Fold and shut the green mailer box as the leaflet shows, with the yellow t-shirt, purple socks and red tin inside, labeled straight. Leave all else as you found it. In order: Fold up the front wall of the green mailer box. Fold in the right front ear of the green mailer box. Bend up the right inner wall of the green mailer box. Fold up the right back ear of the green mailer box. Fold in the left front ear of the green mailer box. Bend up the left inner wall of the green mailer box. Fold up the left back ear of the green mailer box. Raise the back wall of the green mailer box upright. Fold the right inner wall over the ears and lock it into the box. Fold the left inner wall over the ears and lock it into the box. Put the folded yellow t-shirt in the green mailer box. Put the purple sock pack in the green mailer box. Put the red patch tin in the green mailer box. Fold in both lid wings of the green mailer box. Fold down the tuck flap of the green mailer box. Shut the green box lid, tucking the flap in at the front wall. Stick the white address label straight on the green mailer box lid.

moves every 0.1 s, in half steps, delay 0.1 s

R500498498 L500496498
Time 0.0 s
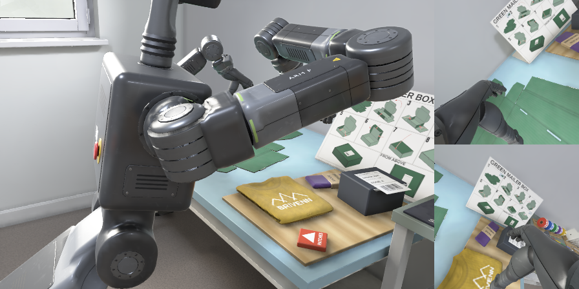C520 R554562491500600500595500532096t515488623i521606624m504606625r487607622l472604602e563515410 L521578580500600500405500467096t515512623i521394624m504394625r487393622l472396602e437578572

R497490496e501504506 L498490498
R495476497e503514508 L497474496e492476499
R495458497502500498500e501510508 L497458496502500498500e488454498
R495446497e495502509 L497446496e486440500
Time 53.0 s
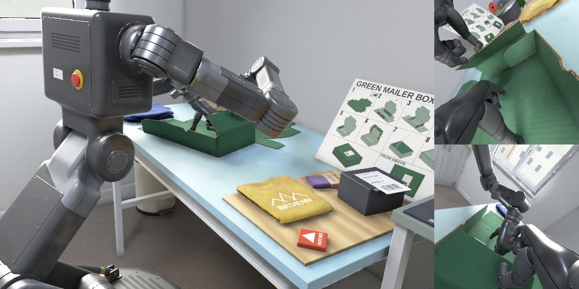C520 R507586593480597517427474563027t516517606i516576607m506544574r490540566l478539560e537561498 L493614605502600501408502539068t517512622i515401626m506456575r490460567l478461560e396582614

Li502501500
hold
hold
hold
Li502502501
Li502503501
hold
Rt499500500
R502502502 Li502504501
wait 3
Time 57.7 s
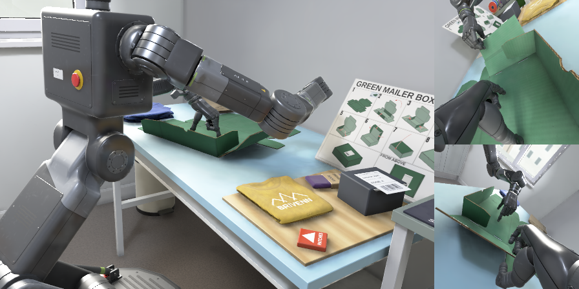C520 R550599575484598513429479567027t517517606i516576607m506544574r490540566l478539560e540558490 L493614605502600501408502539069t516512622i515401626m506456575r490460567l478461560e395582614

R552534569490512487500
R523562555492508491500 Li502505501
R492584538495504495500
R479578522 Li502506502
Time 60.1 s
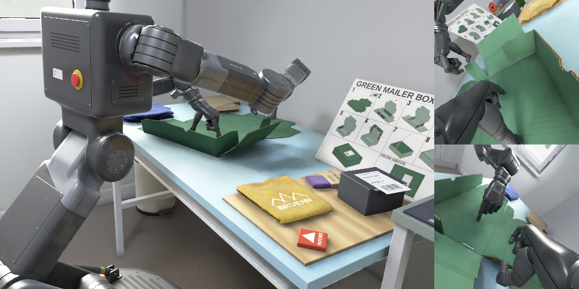C520 R539594606494600506425491566023t516521605i516576607m506544574r490540566l478539560e533551521 L493614605502600501408502539069t516512622i515400626m506456575r490460567l478461560e396582614

R442538554t499497501e470508541
R447552547t499495502e470512539
R452554544t499496501
R459560537t500497501 Li502507502
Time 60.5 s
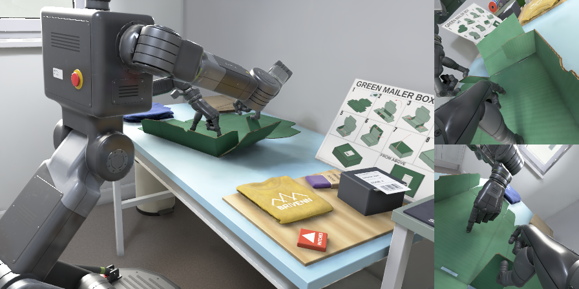C520 R528600616494600505424492565025t516520606i516576607m506544574r490540566l478539560e528552528 L493614605502600501408502539069t517512622i516400625m506456575r490460567l478461560e396582614

R470566529 Li502508502
R480556517 Li502509502
R493530507t500499500
R500506502 Li501509502
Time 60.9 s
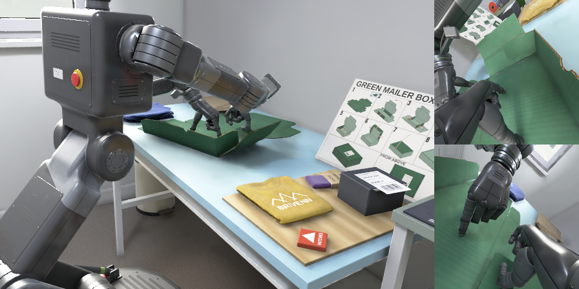C520 R521612622494600505424492565028t516517607i516576607m506544574r490540566l478539560e520556535 L493614605502600500408502539069t517512622i516400625m506456575r490460567l478461560e396582614

hold
hold
hold
hold
R506502499
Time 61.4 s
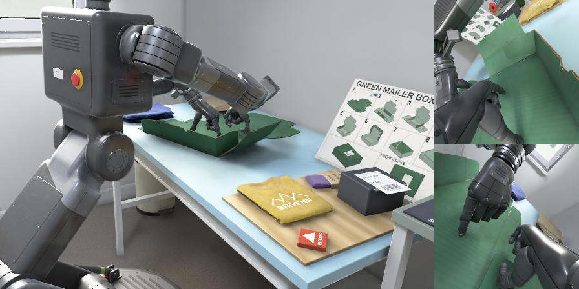C520 R520613622494600506424491565028t516517607i516576607m506544574r490540566l478539560e520556535 L493614605502600500408502539069t517512622i515400625m506456575r490460567l478461560e396582614

Rt500501500
hold
hold
hold
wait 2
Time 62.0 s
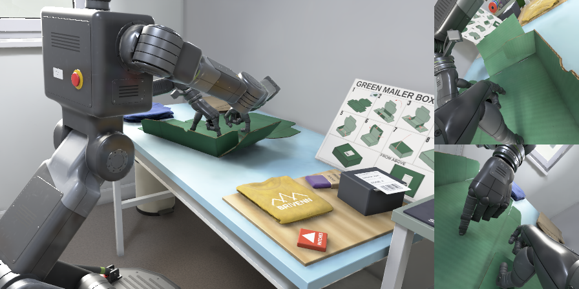C520 R521613622494600506424491565027t516518606i516576607m506544574r490540566l478539560e520556535 L493614605502600500408502539069t517512622i515400625m506456575r490460567l478461560e396582614

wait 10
Rt501500499
hold
hold
Rt500499500
hold
Rt499499500
hold
hold
Li502508502
hold
hold
hold
hold
R491462509 L491516497t500486504i501510502
R482430517 L491488497t499483502i500511500
R486442514500498500500 L492450499t499481496i500514496
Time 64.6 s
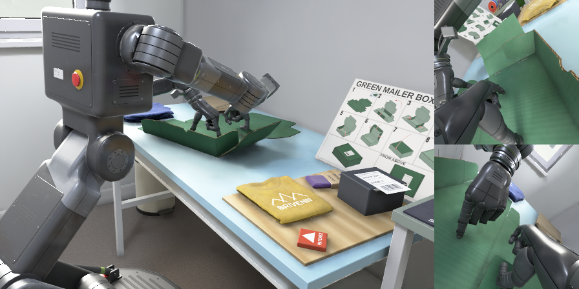C520 R519606624494600506424491565027t516517606i516576607m506544574r490540566l478539560e521554534 L492613605500600500408500539057t516503624i515405626m506456575r490460567l478461560e396582614

L488420500500500500500t499488491i500509492
L458426493494504489500t500490485i500508485
R497496492500502500500 L427452485489510480500t500494490i501509486
R486488478498508498500 L421470484488510478500t500495492i500504493e402512493
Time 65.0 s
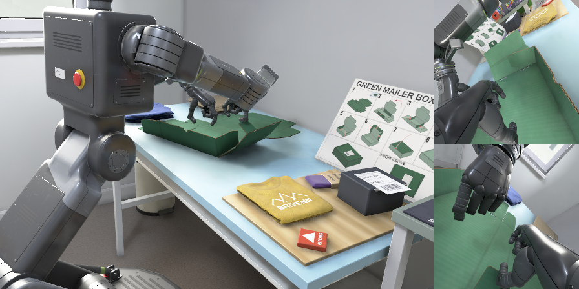C520 R519603624493600505424491565027t516517606i516576607m506544574r490540566l478539560e522553534 L484600604507600496409508542033t516487611i516421611m506456575r490460567l478461560e388580617

R473478460495516497500 L431474487489510480500t500496495i500503496e413508490
R467474447495520497500 L439476487489508482500t500492498i500506500m500500498r500499498l500500499
R461470433495526497500e548510417 L431472485486510478500t500498499i500502499m500500499r500499500l501500500
R451464425495528497500e546500418 L416470483486512474500i500500499
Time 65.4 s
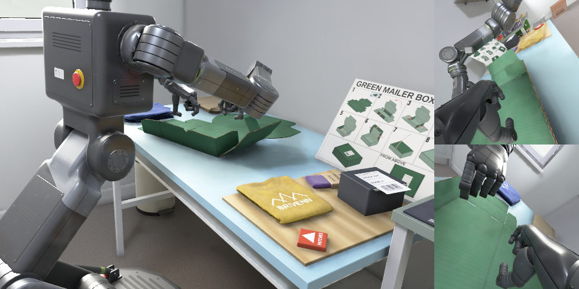C520 R512598614497600503434496575027t516517606i516576607m506544574r490540566l478539560e531557520 L471594601522597487415526546024t516480607i516426609m506456573r490460566l479461559e368580615

R447458419493530497500 L407476478486510474500m500500501
R449458423493530497500 L410484472489506480500
R465474449495520497500 L440492479492504487500
hold
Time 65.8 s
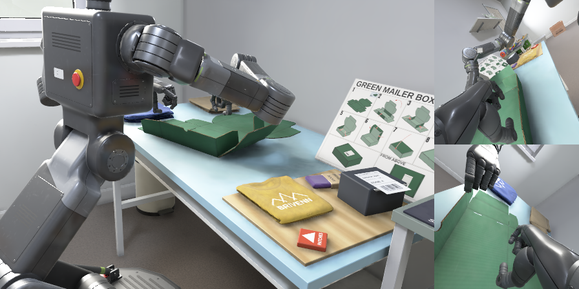C520 R504591600501600500449500586027t516517606i516576607m506544574r490540566l478539560e537556508 L455590596536591479422541548027t516482607i516424607m506456574r490459566l479461560e349577610

R500500498 L500500500
R502500502498500502500
hold
R500498498
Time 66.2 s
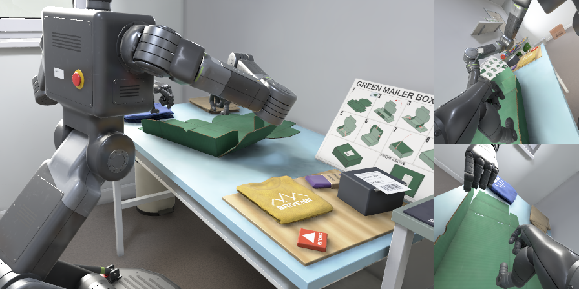C520 R503591599500600499450501587027t516517606i516576607m506544574r490540566l478539560e537556506 L454590596536590478423543548027t516482607i516424607m506456574r490459566l479461560e346575608

hold
R499498496 L499500496
R499496496 L499500496
hold
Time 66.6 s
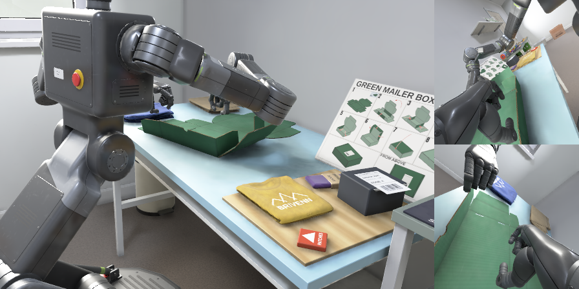C520 R503590599500600499450501587027t516517606i516576607m506544574r490540566l478539560e537556506 L454590596536590478423543548027t516482607i516424607m506456574r490459566l479461560e346576608

R500498498
L500498498
hold
Rt500500501i500501501
Rt501497507i500505509m500500508r500499503l501500500
Rt503489514i501516516m499506527r500498518l501498510
Rt499478516i502524515m498532546r498518545l500505533
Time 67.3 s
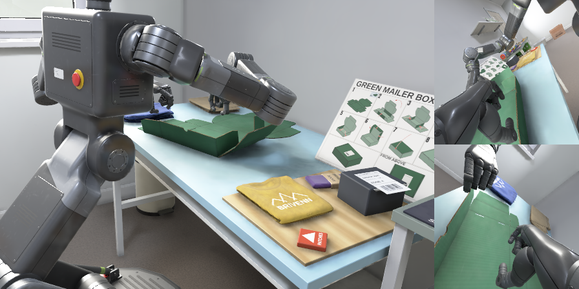C520 R503590599500600499450501587035t517513614i516584618m506543585r490538572l479538562e537556506 L453590596536590478423543548027t516482607i516424607m506456574r490459566l479461560e346575608

Rt497475509i504519507m498554540r497550552l496534547
Rt498482502i502508501m499549522r498562535l491562532
Rt499492499i503504499m500529504l493554511
Rt500497500m500516500r500522499l498530496
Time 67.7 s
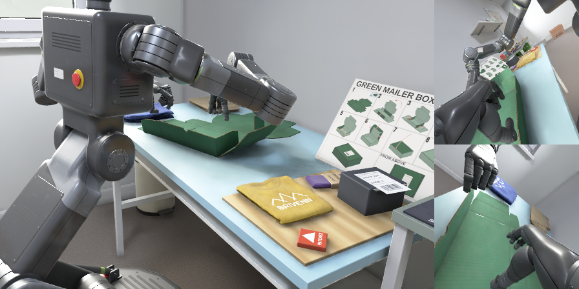C520 R503590599500600499450501587095t515489623i519600626m504598625r488596624l472591608e537556506 L453590596536590478423543548027t516482607i516424607m506456574r490459566l479461560e346575608

Rr500511498l500512495
Rl500507496
Rr500503499
R500518498l500502499 L480502487500498498500
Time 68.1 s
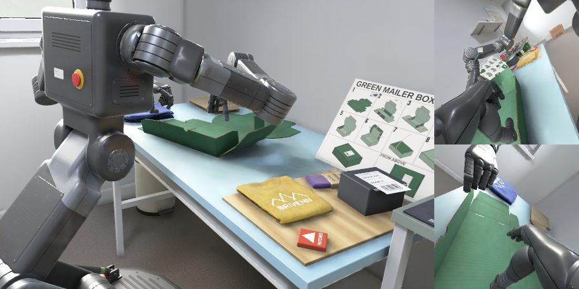C520 R503590599500600499450501587096t515488623i521606624m504606625r487607622l472604602e537556506 L453590596536590478423543548027t516482607i516424607m506456574r490459566l479461560e346575608

R500552498l501500500 L447510470497496492500e428482453
R499578496l501500500 L435518464492492485500e411484427
R499586496 L453528475488488478500
R500574498 L478534489488486474500
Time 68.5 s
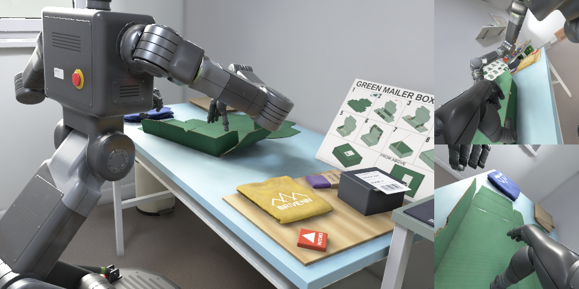C520 R503602599500600499450501587096t515488623i521606624m504606625r487607622l472604602e536560505 L444593590544586476425550542027t516482607i516424607m506456574r490459566l479461560e334573599

R502550500 L492538499487484472500
R502528500 L499540504485484472500
R500520498 L501540504485484472500
R501516496 L502530502491488479500
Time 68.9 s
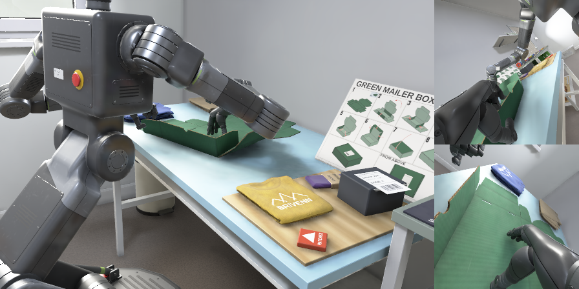C520 R502613599500600499450501587096t515488623i521606624m504606625r487607622l472604602e533565504 L443601591566570474435571526027t516482607i516424607m506456574r490459566l479461560e330582574

R503512495 L502514500496494490500
R508514489
R515514479
R520512471m500497501
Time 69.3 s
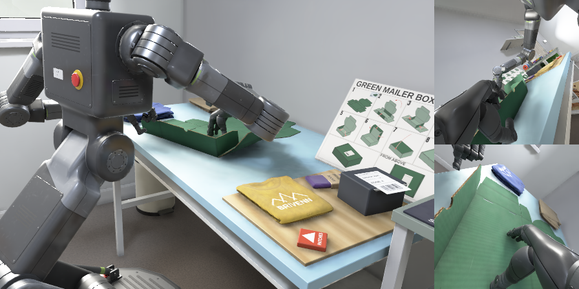C520 R503614597500600501450499587096t515488623i521606624m504613624r487607622l472604602e533566501 L443603591570567475437574523027t516482607i516424607m506456574r490459566l479461560e331584570

R523510466m500492502
R523510466t500499500m500490503
R521514468i500499500m500489503
R517518477m500487503
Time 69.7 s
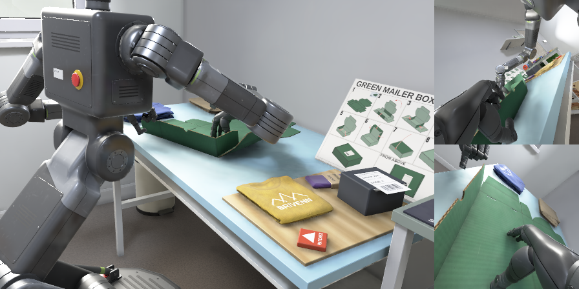C520 R507614592500600501450499587096t515488623i521606624m504614624r487607622l472604602e535565495 L443603591570567475437574523027t516482607i516424607m506456574r490459566l479461560e331584570

R510522486m500486503
R507524491m500485503
Rt501499500m500484503
R507524491m500483503
Rm500482503
Rm499481503
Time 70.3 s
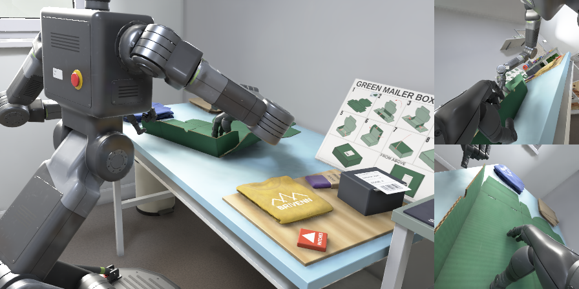C520 R507614591500600502450498587096t515486622i521605624m504611624r487607622l472604602e535566494 L443603591570567475437574523027t516482607i516424607m506456574r490459566l479461560e331584570

Rm499480503
Rt501501500
Rm499479503 L506498501
Rt501502501m500479504 L509498503
Rt501503501
Rm500479504
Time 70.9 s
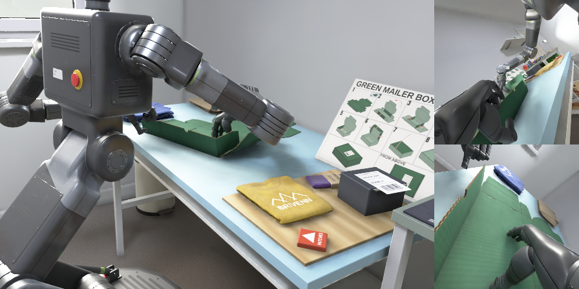C520 R507614591500600503450497586096t515486622i521605624m504609624r487607622l472604602e535566494 L443603591570567475437574523027t516482607i516424607m506456574r490459566l479461560e332585571

Rt500504501m499478503
Rt500505501
hold
Rt501506502m500477503
Rt501507502
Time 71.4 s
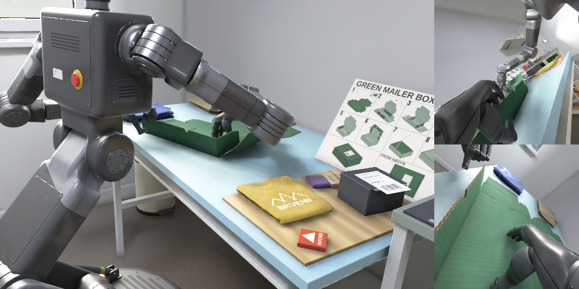C520 R507614591499600503450497586096t515487622i521605624m504608625r487607622l472604602e535566494 L443603591570567475437574523027t516482607i516424607m506456574r490459566l479461560e332584571

Rt501507502m500477503
Rt501508502m500477502
Rt501507501
Rt501505501
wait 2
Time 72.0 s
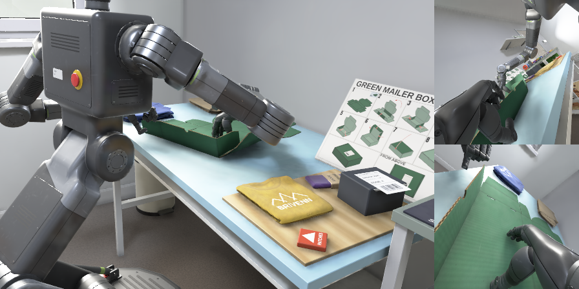C520 R508614591500600503450497587096t515489623i521605624m504604625r487607622l472604602e535566494 L443603591570567475437574523027t516482607i516424607m506456574r490459566l479461560e332584571

Rm500482502
Rm500484502
Rm500486502
Rm500488502
Rm499490502
Rm499491502
Rt500503500m499492503
Rm499494503
Rm499495503
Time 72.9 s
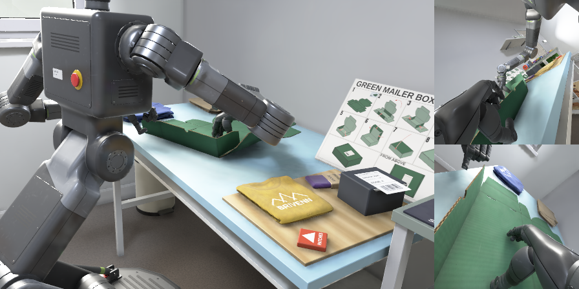C520 R508614591499600504450497587096t515490623i521605624m504601626r487607622l472604602e535566494 L443603591570567475437574523027t516482607i516424607m506456574r490459566l479461560e332585571

Rt500503501m499496502
Rm499496502
Rm499497502
Rm499499502
hold
Rm499501501
Rt501501500m499502501
Rm499502501
R503526493m498503501 L503500504
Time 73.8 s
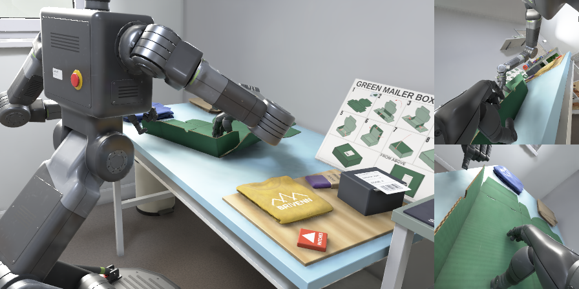C520 R508614591500600503450497587096t516492623i521605624m504602626r487607622l472604602e535565494 L443603591570567475437574523027t516482607i516424607m506456574r490459566l479461560e332585571

R503508493m498504501 L498500511
R500492498t501501501m498504501 L493500517
R482486529t500497500m499504500 L489500520
R466488556t499496500e488492567 L489500518
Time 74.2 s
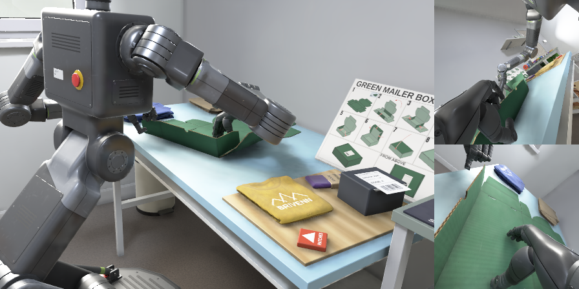C520 R507612592500600500450500587096t516492624i521605624m503606627r487607622l472604602e535565497 L442603594570567475437574523027t516482607i516424607m506456574r490459566l479461560e331584572

R473502545m501500498 L489500518
R491516518t499498500m501499499 L489498520
R500524500 L489500518
R501524496 L490498514
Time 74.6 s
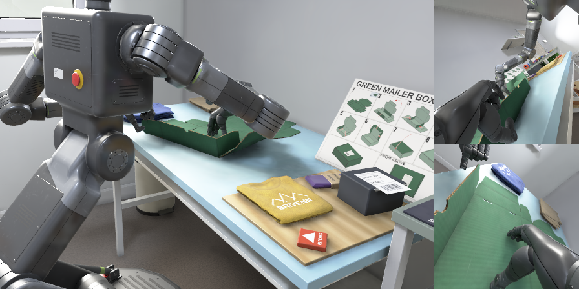C520 R503613599500600500450500587096t515488623i521605624m504606625r487607622l472604602e533565503 L439603598570567475437574523027t516482607i516424607m506456574r490459566l479461560e331583573

R501530496 L496500511
R501534496m500501501
R501534496
Rm500502502
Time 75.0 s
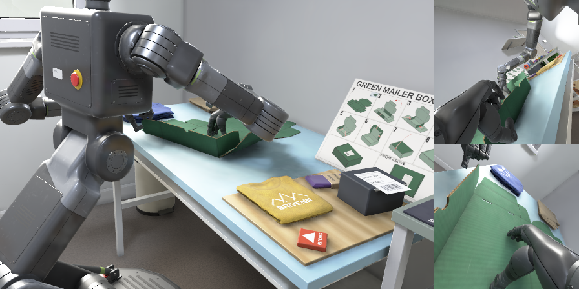C520 R503614599500600503451497587096t515486622i521605624m504605624r487607622l472604602e533566502 L438603599570567475437574523027t516482607i516424607m506456574r490459566l479461560e331583573

Rm500503502
Rt500503501 L502500502
Rt500504501 L503500508
R501536492489498498500m499504502 L514500534
Rt500505501m499505502 L524498561e528508550
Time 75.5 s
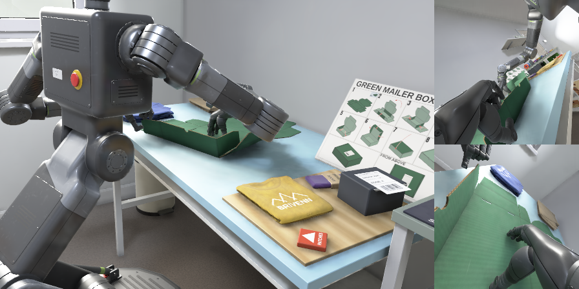C520 R503614599500600504450497587096t515486622i521605624m504605624r487607622l472604602e533566502 L439603601570567475437574523027t516482607i516424607m506456574r490459566l479461560e333584575

R501538494t500505502m499505503 L537496569500504500500e539510567
L548494561500510500500
Rt499506502 L563490553500514502500
Rm499506502 L578488542501516506500
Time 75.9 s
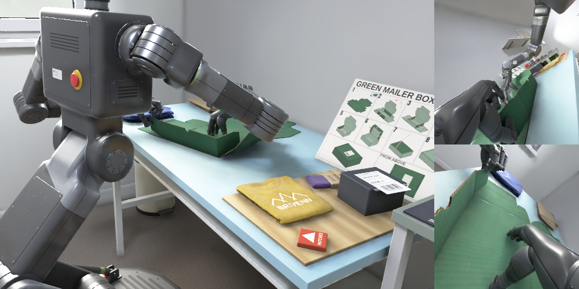C520 R503614599500600505450496587096t516486623i521605624m505604626r487607622l472604602e533566502 L449602613568567470439574527027t516483607i516424607m506456574r490459566l479461560e344587590

Rm498507501 L586492521503518508500
Rt499506502 L589494500505518507500
L586496480505518507500
Rm498508500 L575498464505518507500t499500499
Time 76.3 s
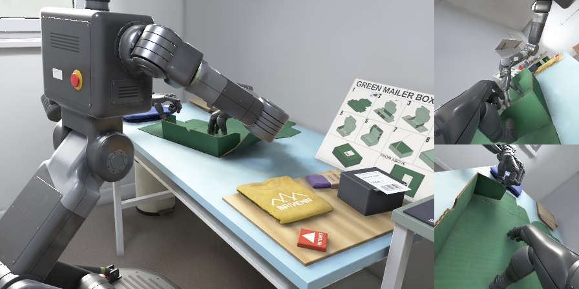C520 R503614599499600505450496587096t516487623i521605624m505605626r487607622l472604602e533566502 L467600614560572463439570538027t516483607i516424607m506456574r490459566l479461560e361588603

L562502447505516507500
Rt498506502 L551504437505516507500
Rm497508500 L534506432503514506500e522504500
Rt498506502m497508500 L521506430503510504500
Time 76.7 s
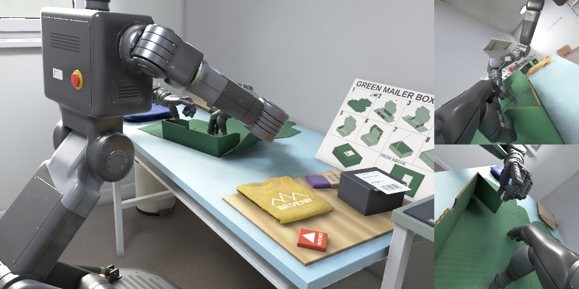C520 R503614599499600504450496587096t516488623i521605624m505605626r487607622l472604602e533566502 L477601600551576459441565547027t515482606i516424607m506456574r490459566l479461560e371589605

Rm497509500 L506508436
L496506448500502500500
L495504470
L499504492t501501500
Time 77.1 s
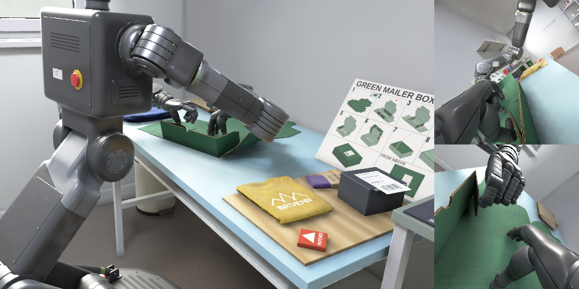C520 R503614599500600504450496587096t515488623i521605624m504606625r487607622l472604602e533566502 L477602589550577459442564550027t515482606i516424607m506456574r490459566l479461560e369591601

hold
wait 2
Rm497509499
Rm497510499 L501502506
L499502508
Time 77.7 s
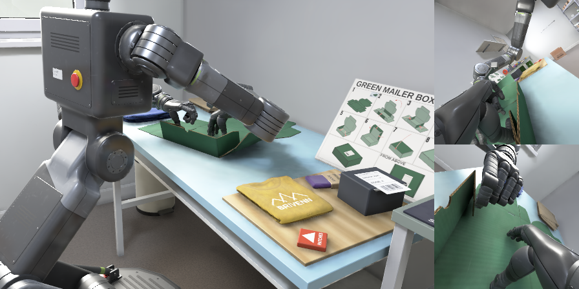C520 R503614599500600504450496587096t515488623i521605624m504606625r487607622l472604602e533566502 L477602588550576459442564550027t516483606i516424607m506456574r490459566l479461560e369591601

Rm498508500
Rm499505501 L499502504
Rm499502501
Rt498508502m500499502
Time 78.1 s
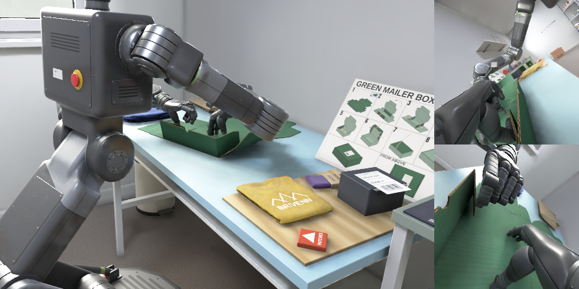C520 R503614599500600503450498587096t515486623i521605624m502615624r487607622l472604602e533566503 L477603589550576459442565549027t516483606i516424607m506456574r490459566l479461560e368591601

Ri500501500m500495502 L503494506
Rm501492503 L501464520
Rm501490503 L498432537
Rt499510503m502488504 L485432559500500502500
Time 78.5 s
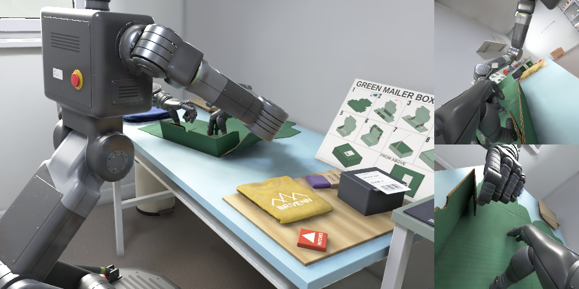C520 R503614599500600502450498587096t515486622i521606624m502617623r487607622l472604602e533566503 L476598592550576459442564549027t516483606i516424607m506456574r490459566l479461560e369589605

Rm502485504 L471450573503500504500
Rt499511503m502484504 L458480582508500509500
Rm502482504 L450500583513500516500
Rt498512503m502480504 L449516575516500522500
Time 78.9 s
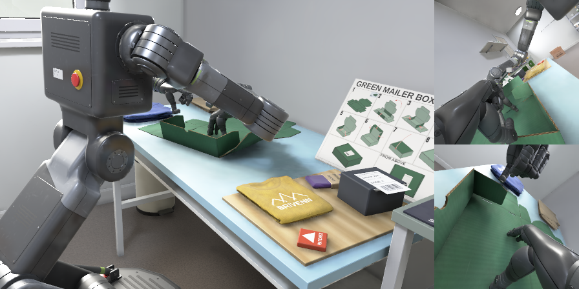C520 R503614599500600503450498587096t515485622i521606624m503616623r487607622l472604602e533566503 L469589607546580462439560552027t516483606i516424607m506456574r490459566l479461560e365581613

Rt498513504m502479504 L450526569520500525500
Rt498514504m503477504 L452530566523500527500
Rt498516504m503475503 L452530564523500529500
Rm503474503 L451530562523500529500
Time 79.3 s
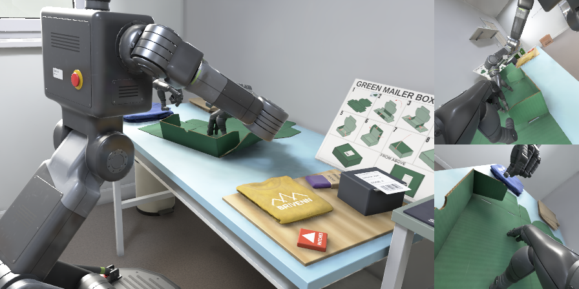C520 R503614600500600503450498587096t515484622i521606624m503615623r487607622l472604602e533566503 L457595622530592475430539559027t516483606i516424607m506456574r490459566l479461560e360573618

Rt498517504i500501499m503473503 L451532562523500527500
Rt499518504m502474503 L451540562522500525500
Rm502474504 L453552558520500523500
Rt499519504m502474503 L461568547513500516500
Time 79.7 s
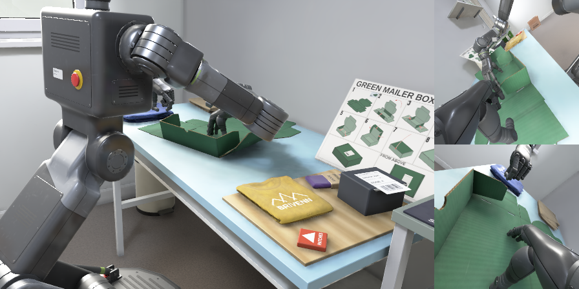C520 R503614600500600503450497587096t515486622i521606623m504609623r487607622l472604602e533566503 L445603635512599490424516564027t516483606i516424607m506456574r490459566l479461560e357568621

Ri500500501m502475504 L469576535
Rt499518504 L485558519e497506494
Ri500499501m501479503 L497532507502500502500
Rm501481503 L504518501
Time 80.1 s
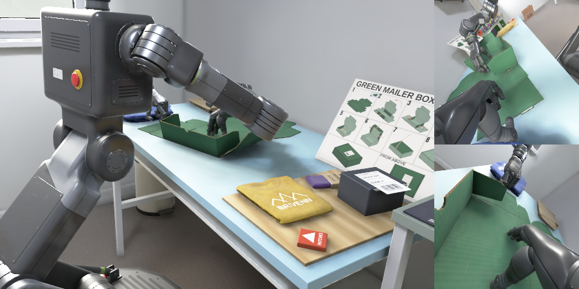C520 R503614600500600504450497587096t515490624i521607624m505602625r487607622l472604602e533566503 L439616641507600494424509564027t517482606i516424607m506456574r490459566l479461560e356569620

Rt500515503m501484502 L506512499
Rt500514503m501486503 L511508494
Rt500513503m501488503 L515502490
Rt500512503m501489503 L518502487
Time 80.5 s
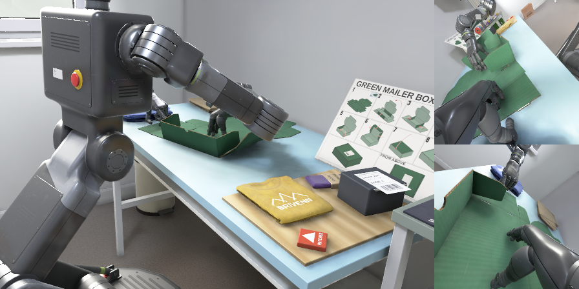C520 R503614600500600504450497587096t514492624i521606624m504600626r487607622l472604602e533566503 L440618641507600495424509564027t516483606i516424607m506456574r490459566l479461560e357570620

Rt500511502m501490503 L518502489
Rt500509502m501491503 L520502487t499499500
Rt501508502m501493503 L522502484
Rt501507502m501494503 L521496482
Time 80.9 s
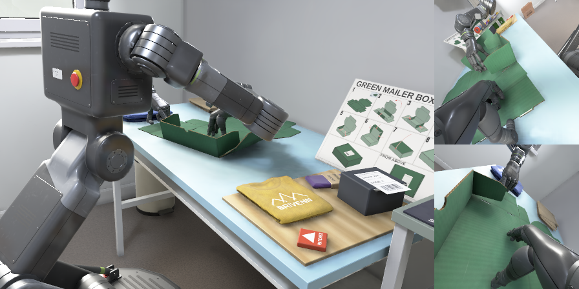C520 R503614600500600504450497587095t514492624i521606624m504599626r487607622l472604602e533566503 L442618639506600496423508564031t517486608i516424607m506456574r490459566l479461560e358570620

Rm501496502 L521488482t498495498
Rt501506501m501498502 L522482484t498493497
Rt502505501m501501502 L520476487t497491496
Rt502505501m501503502 L520474487t496490495
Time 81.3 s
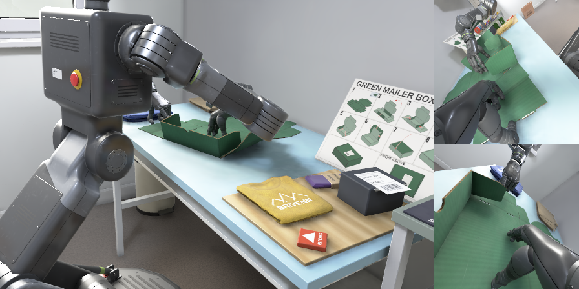C520 R503614600500600504450496587095t514491624i521606624m504598626r487607622l472604602e533566502 L443615638506600495423507564033t518488609i516424607m506456574r490459566l479461560e358570621

Rt503504501m501505502 L522474484t496489494
Rt503504501m501507501 L520482487t496488493
Rm501510501
Rt504503501m502511501 Lt495490493
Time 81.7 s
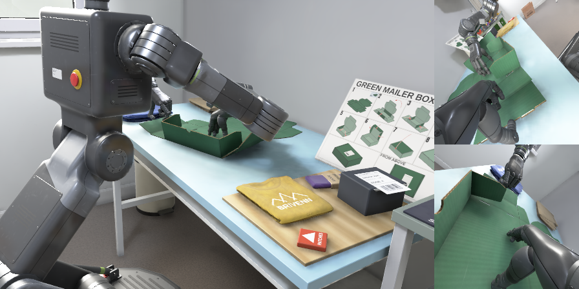C520 R504614600500600504450497587095t513491624i521606624m504597626r487607622l472604602e533566502 L443611638506600496423507564029t518485608i516424607m506456574r490459566l479461560e358569621

Rm502513501 Lt495491493
Rt505503501m502515501
Rt505502501m502517500 L522500486t494492494
Rm502519499 L528488483
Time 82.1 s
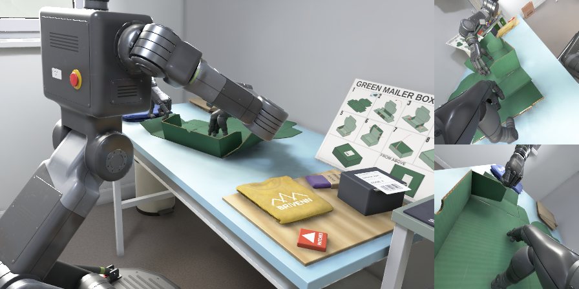C520 R504614600501600504450497587095t514491624i521606624m504597626r487607622l472604602e533566502 L443611638506600496423507563026t518481606i516424607m506456574r490459566l479461560e358568621

Rt505502500m502520499 L533480479
Rt506501500m502522498 L537478476t494494495
Rm501518498 L526480484t494496496
Rm501510498 L499482506t495498497
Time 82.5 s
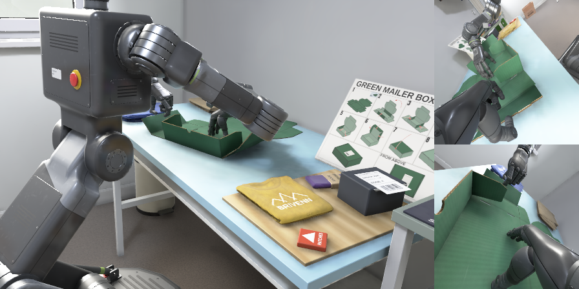C520 R504614599501600503450498587096t512489623i521606624m505614625r487607622l472604602e533566503 L446605635507600496423508563022t516477604i516424607m506456574r490459566l479461560e360568623

Rt508503501 L474488524495502497500t496501499
Rt508503501m500500501 L464504530490500489500t502507503
Rm499496502 L471526523485500484500t504508504
Rt508503501m499493503 L479534518485500482500
